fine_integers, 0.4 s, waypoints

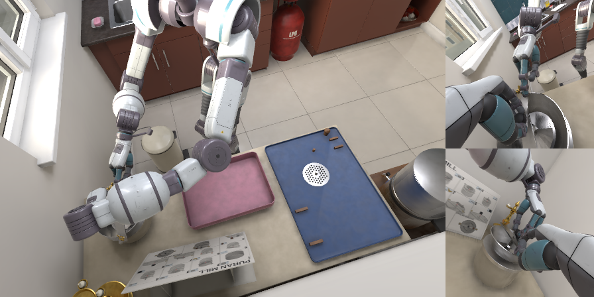R 676 11 160, 40 13 -91, 87 27 42, 0, tips 45 96 117, 40 136 149, 8 50 80. L 799 87 198, 1 0 -100, 42 91 0, 19, tips 21 -38 152, 30 -78 154, 6 -76 154. Base. Camera 752 675 1113, -37 -35 -86, -56 83 -9
67560,1110,15970,16891,22860,5112,0,4475,9606,11738,3990,13645,14947,777,5009,8043,79863,8681,19752,6813,30559,29,1854,2121,-3763,15248,3015,-7756,15412,564,-7558,15387,0,0,0

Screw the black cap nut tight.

67519,1096,15990,16902,22864,5127,0,4476,9592,11750,3990,13545,14947,778,5010,8032,79970,8833,19844,13338,28422,263,394,2220,-4677,14988,2986,-7213,15243,639,-7273,15275,2,1,-1
